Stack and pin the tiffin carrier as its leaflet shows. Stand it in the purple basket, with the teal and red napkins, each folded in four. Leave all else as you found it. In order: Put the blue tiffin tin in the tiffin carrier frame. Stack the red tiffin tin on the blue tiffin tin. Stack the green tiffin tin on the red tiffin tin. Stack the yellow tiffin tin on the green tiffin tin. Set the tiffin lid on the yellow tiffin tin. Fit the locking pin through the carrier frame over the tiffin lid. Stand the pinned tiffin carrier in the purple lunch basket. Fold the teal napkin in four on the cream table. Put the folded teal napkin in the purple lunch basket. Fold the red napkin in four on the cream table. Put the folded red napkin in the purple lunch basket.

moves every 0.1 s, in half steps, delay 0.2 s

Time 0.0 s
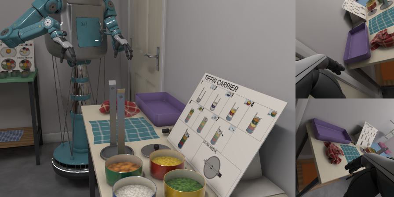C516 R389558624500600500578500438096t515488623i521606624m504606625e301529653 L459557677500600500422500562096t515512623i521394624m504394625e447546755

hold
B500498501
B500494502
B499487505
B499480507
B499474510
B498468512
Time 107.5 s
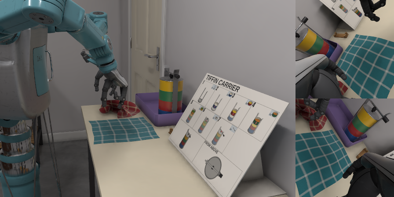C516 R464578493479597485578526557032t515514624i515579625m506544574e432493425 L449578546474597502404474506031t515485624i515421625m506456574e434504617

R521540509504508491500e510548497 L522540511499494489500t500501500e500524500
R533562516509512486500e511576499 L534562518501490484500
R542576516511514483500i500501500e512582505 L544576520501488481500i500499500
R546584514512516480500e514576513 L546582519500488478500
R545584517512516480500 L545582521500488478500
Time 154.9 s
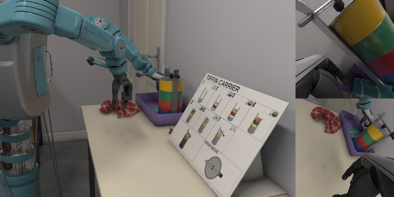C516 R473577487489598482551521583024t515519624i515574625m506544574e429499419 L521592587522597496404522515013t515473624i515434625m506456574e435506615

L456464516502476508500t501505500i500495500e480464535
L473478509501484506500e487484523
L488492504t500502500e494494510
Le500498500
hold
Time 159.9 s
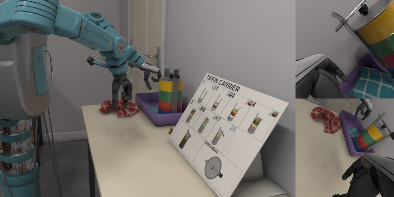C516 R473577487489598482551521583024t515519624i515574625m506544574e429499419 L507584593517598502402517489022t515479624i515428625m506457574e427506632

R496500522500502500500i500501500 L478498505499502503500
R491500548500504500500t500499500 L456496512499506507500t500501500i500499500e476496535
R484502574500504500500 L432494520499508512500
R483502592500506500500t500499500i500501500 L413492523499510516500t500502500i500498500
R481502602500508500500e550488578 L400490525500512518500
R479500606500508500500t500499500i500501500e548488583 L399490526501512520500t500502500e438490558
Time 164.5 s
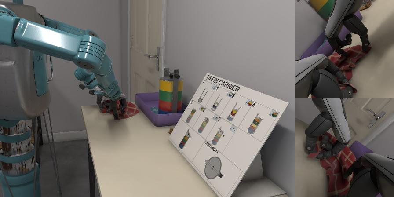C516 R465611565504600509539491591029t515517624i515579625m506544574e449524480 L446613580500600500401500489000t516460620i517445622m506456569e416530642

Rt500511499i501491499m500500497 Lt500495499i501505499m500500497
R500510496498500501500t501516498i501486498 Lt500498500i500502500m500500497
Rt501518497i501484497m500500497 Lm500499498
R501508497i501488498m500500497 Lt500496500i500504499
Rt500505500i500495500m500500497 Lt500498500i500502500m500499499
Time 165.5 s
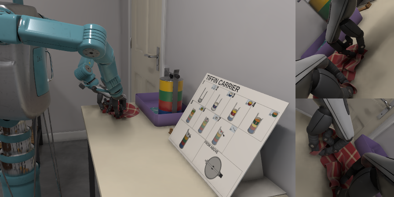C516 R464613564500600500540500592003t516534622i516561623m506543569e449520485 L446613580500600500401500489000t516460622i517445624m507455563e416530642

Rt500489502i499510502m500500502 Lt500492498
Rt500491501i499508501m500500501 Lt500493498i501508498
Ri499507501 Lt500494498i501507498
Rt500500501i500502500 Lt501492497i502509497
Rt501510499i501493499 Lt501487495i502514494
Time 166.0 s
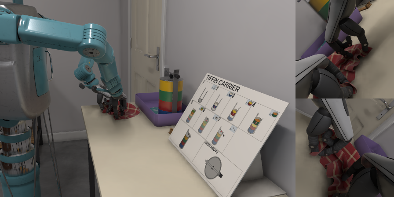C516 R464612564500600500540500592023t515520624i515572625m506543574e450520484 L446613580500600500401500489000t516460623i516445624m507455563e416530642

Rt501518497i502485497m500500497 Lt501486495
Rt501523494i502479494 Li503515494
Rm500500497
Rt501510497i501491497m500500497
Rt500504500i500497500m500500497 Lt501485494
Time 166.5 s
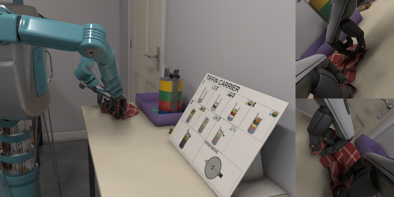C516 R464613564499600500540501592000t516538621i517556621m507543571e449520485 L446613580500600500401500489000t516460623i517445624m507455563e416530642

Rt500500501i500500501m500500497
Rt500501501i500499501m500500497
Rm500500497
Rt500502500i500498500m500500497
Rt501507498i501493498m500501498
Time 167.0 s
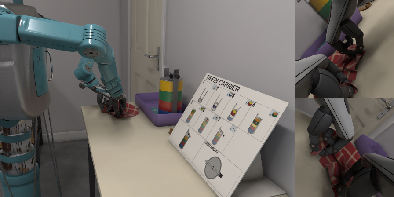C516 R464613564500600500540500592000t516540622i517555623m507543566e449521485 L446613580500600500401500489000t516460623i518445624m507455563e416530642

Rt500508497i501492497m500501498
Rt501511496i502489496
Rt501512496m500501499
Ri502489496
Rt501513496i502488496
hold
Rt501513495i502487495
Rt501514495
Ri502486495
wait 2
Rt501516494
hold
R501506497i502486494 L501500502
R504494495i503485494e501500493 L504488503500508500500
R507478496e503494485 L506474503500516500500
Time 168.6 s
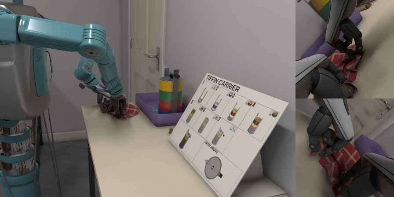C516 R464612564500600500540500592000t516540623i516554624m507545563e450520484 L446613580500600500401500489000t516460623i518445624m507455563e415530642

R511464499e504486482 L509462504500522500500
R511458499500498500500t501516494e504482482 L509458504500524500500
R509462500e503482489 L507462505500520500500
R507472501e503486492 L505472504500514500500
R504486500i501484493 L504486503500508500500
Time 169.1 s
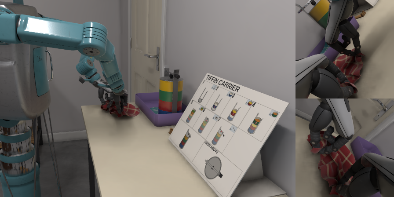C516 R467605563500600500539500592000t517540623i518554625m507545563e450517480 L447604581500600500400500506000t516460623i518445624m507455563e413521647

Rt500516494
hold
hold
Rt502517493 L500500500
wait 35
R500496500 L501496502500502500500
R504480500e502494490 L505480504500512500500e485486515
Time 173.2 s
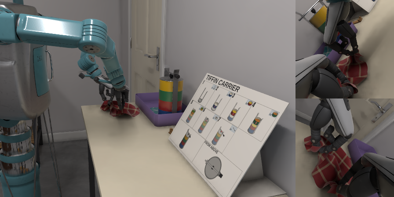C516 R467602564500600500539500592000t516541623i516554625m507545563e451516480 L448602582500600500401500510000t516460623i518445624m507455563e412519648

R511460499500498500500e502492483 L509462504500524500500e471476527
R515448499e501492477 L513448507500532500500
R515442499500498500500e502484478 L514442509501536502500
R516442496e503472485 L516442510501538502500e467456524
R517442493500498500500e502464486 L518442509498538501500e468464521
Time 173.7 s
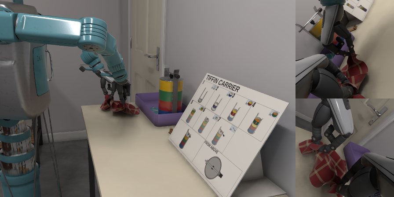C516 R470592563500600500538500592000t516541623i516554625m507545563e451514476 L451591583500600501405500532000t516460623i518445624m507455563e406511654

R516442492 L521442509498538501500e473466514
R515442490500498500500 L521442509500538500500e480466508
R517442489 L523442509500538500500e485466506
R517444489500498500500 L523444509500538500500e490468503
R517442489500498500500 L523444509501538502500e496474500
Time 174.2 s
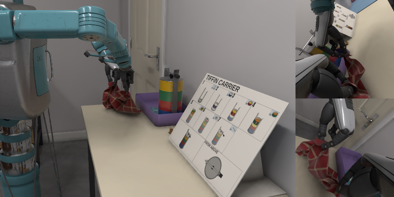C516 R474576561500600500537500593000t516541623i516554625m507545563e451505471 L456576586500600500422500563000t516460623i518445624m507455563e400501657

R516442487500498500500 L522442507501538502500e503480496
R516444487500498500500 L522444507500538500500e506486495
R519448488 L523448509500538500500
R519452490500498500500 L525454509500538500500
R522460486 L526460511501538502500
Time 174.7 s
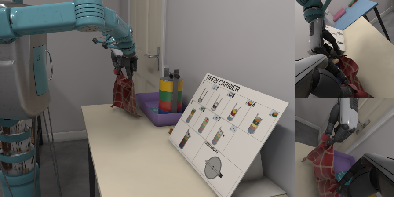C516 R479561558500600500535500594000t516541623i516554625m507545563e450498467 L462560588500600501448500585000t516460623i518445624m507455563e400497656

R525464487500498500500 L529464512501538502500
R527468486 L532470513500540500500
R529476487500498500500 L535476515500538500500
R533482485 L538482516500538500500
R535488484 L539486518500538500500
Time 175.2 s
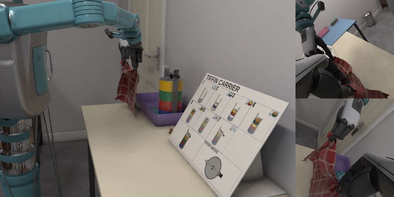C516 R486552554500600500533500594000t516541623i516554625m507545563e450497465 L470551591500600500481500598000t516460623i518445624m507455563e408498651

R533488485500498500500 L539490518500536500500e546498458
R529490487 L535490515500532500500e545498456
R526492489 L530490514502528499500
R515494494 L518496509502516499500
R504498498
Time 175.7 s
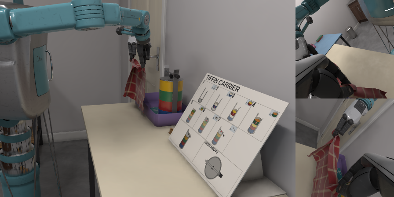C516 R494549550500600500532500595000t516541623i516554625m507545563e450499466 L480548595500600500513500599000t516460623i518445624m507455563e420499640

hold
hold
hold
hold
hold
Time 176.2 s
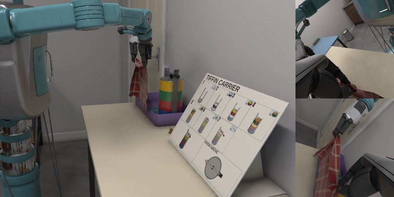C516 R494548550500600500532500595000t516541623i516554625m507545563e450499466 L481548596500600500515500599000t516460623i518445624m507455563e421499639

hold
hold
hold
hold
hold
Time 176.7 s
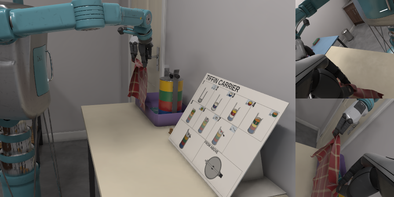C516 R494548550500600500532500595000t516541623i516554625m507545563e450499466 L481548596500600500515500599000t516460623i518445624m507455563e421499639

hold
hold
hold
hold
hold
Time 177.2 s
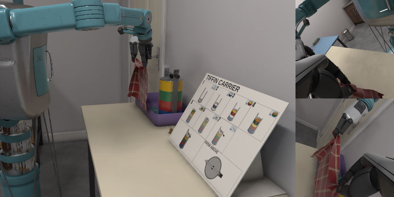C516 R494548550500600500532500595000t516541623i516554625m507545563e450499466 L481548596500600500515500599000t516460623i518445624m507455563e421499639

hold
hold
hold
hold
hold
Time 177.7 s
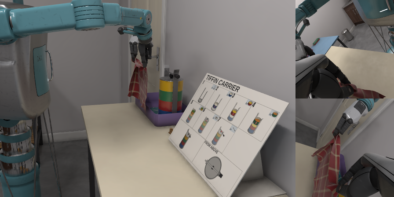C516 R494548550500600500532500595000t516541623i516554625m507545563e450499466 L481548596500600500515500599000t516460623i518445624m507455563e421499639

hold
hold
hold
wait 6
R497522499 L497520499
R495542498e503516496 L495542498
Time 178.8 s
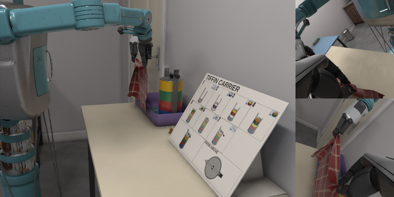C516 R494548550500600500532500595000t516541623i516554625m507545563e450499466 L481548596500600500515500599000t516460623i518445624m507455563e421499639

R484554495e501512488 L484552495
R472554490 L471552493
R459550487 L458550488
R451550485 L451552485
R449554484 L447556485e474514527
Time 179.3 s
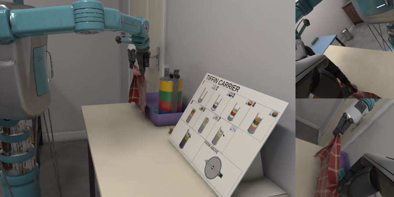C516 R490560549500600500532500595000t516541623i516554625m507545563e450502462 L476559595500600501515499599000t516460623i518445624m507455563e417504644

R443560482 L444558484
R442562483 L442560483
R442562483 L441562481498502501500
R442562483499498503500 L442562483
R442562481e496524484 L442562485e481518515
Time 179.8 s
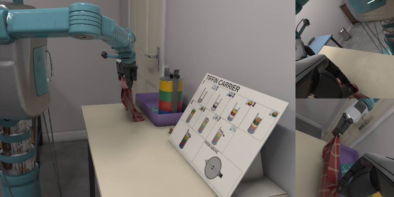C516 R475575544500600500532500595000t516541623i516554625m507545563e449506455 L461575590500600501515499599000t516460623i518445624m507455563e410510651

R441562481e495532482 L443562482
R442560483e494544480 L443560482
R442562483e492554480 L442562483
R443562482e487558480 L442562483
R443560482e483560480 L443558482
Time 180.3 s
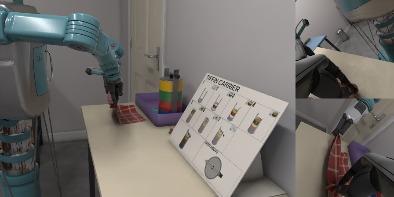C516 R459592540499600500532500595000t516541623i517554625m507545563e448517450 L446592586500600500515500599000t516460623i518445624m507455563e406515654

R443558482e481560481 L443556482
R446552483e480556483 L444552484
R450544486e481548485 L450546486
R459536487e482538487 L459536487
R469528489e485530490 L468526490
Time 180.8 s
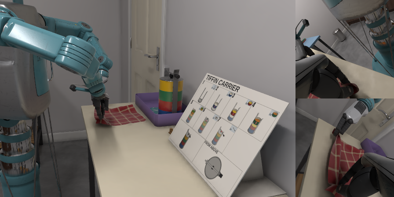C516 R446606536499600500532500595000t516541623i517554625m507545563e444529446 L432606582500600500515500599000t516460623i518445624m507455563e404520654

R482514496e493516495 L482514496
R493504499e497506499
L500500500
hold
hold
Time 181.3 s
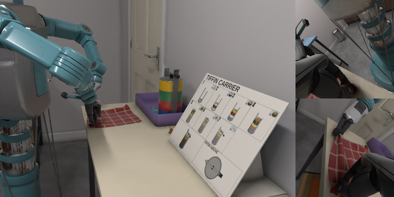C516 R439612534499600500532500595000t516541623i517554625m507545563e441536444 L425611580500600500515500599000t516460623i518445624m507455563e404522654

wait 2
Rt501512495i502488495m500500501 Lt500490496i501511495m500500501
Rt500498499i500502499m500501504 Lt499503499i499498499m500502504
Rt500485501i499514501m499499509 Lt499515501i498486501m500503507
Rt500482501i499517501m499498509 Lt499518502i498483502m500501506
Rt500484501i499515501 Lt499515502m500500504
Ri499507500m500500503 Li499494500m500500502
Lt500502500m500500502
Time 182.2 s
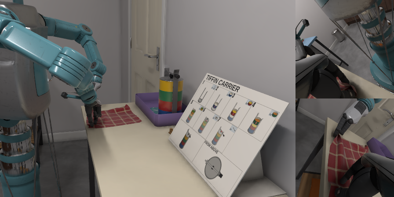C516 R439612534499600500532500595014t516527624i516568625m506544572e440536444 L425611580500600500515500599014t515474624i516432626m507457570e404522654

Rt500499500m500500501 Lm499499504
Ri500499500
hold
R500486500 L500486500i500501500
R502464499 L500464500
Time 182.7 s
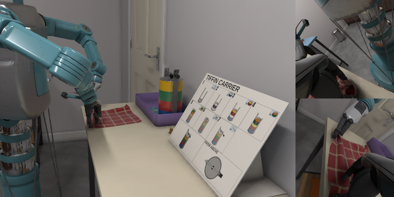C516 R439612534499600500532500595021t515522624i515572625m506544574e440536444 L425611580500600500515500599020t515478624i515428625m506457574e404522654

R510448502500502500500e512462498 L508448503500498500500
R521444505i500501500e516452501 L522442507502494499500t500501500i500500501
R524452508498506501500e514460506 L524452508503484501500i500499500
R519464506496510502500t500499500 L519466506505472504500
R513476502495514503500 L512476505505464504500t500501500
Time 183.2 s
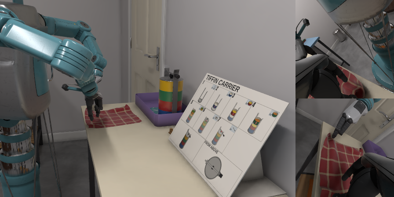C516 R442601534499600500533500594021t515522624i515572625m506543574e443527443 L428600581500600501512499599021t515478624i515428626m506457574e401516657

R509480500495514503500i500501500 L509480504505462504500t500501500
R509482500495514503500 L507482505505462504500
R509484500496514505500t500499500i500501500 L507484505505464504500t500501500i500499500
R510484502496514505500 L509484504505464504500t500501500e484500508
R510484502495512503500t500498500i500501500 L509484504505462504500t500502500i500499500
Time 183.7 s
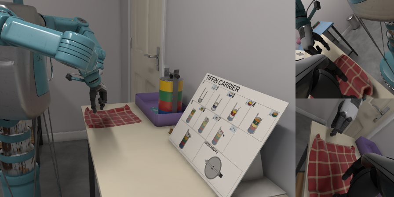C516 R445595535496600496544505589022t515521624i515573625m506543574e445524445 L431594582495600504479495598022t515479624i515427625m506456574e398512659

R510484502495512503500 L507484505505462504500i500499500
R509484500495514503500i500501500 L507484505505462504500i500499500
R509482500495514503500 L508482503506462503500
R509484500496514505500t500499500i500501500 L506484503506464503500t501501500i500499500
R509484500496514505500 L507484505505464504500
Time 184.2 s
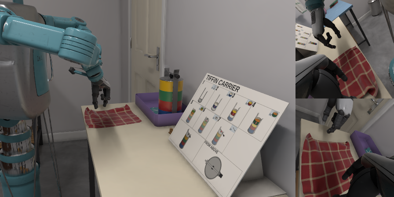C516 R447590535492599492555511583025t515519624i516574625m506543574e446521448 L433590583489599506448489584025t515481624i515426625m506456574e395512660

R510482502495514503500t500498500i500502500 L509484504505462504500t500501500
R510482502495512503500 L509484504505462504500t500501500i500499500
R509484500495512503500 L507482505505464504500t500501500
R509484500495514503500 L507482505505464504500t500502500i500499500
R509484500495514503500t500499500i500501500 L507484505506464503500e515490494
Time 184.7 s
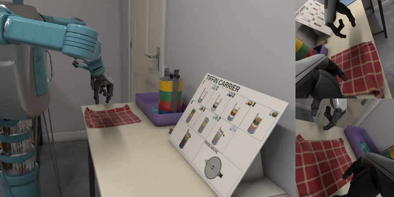C516 R449586535488599489563516576027t515518624i516576625m506543574e447519450 L435586585484598507425483564026t515482624i516425625m506456574e395513660

R509484500495514503500e506482511 L507484505506464503500i500499500
R509484500496514505500t500499500e505480513 L509484504506462503500
R510484502496514505500t500499500i500501500 L509484504505462504500t500501500i500498500
R510484502495512503500t500498500 L507484505505464504500
R509484500495512503500 L507484505505468504500t500501500
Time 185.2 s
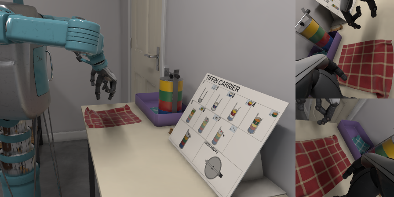C516 R451582534483598487572521566028t515517624i515577625m506543574e449515453 L436581586478597505409478534029t515483624i516423625m506456574e398511658

R509486500496512502500 L506486503504472503500
R504492500 L504492503504480503500
R500496500498502501500
hold
R500500500
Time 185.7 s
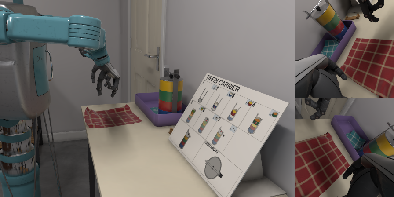C516 R453578534480597485578525558030t515515624i515578625m506543574e449512455 L438578587474597502404474507030t515484624i516422625m506456574e402509656

hold
L503508496499508498500
L507518492497522495500
L510526488496530493500
L511530487495534494500
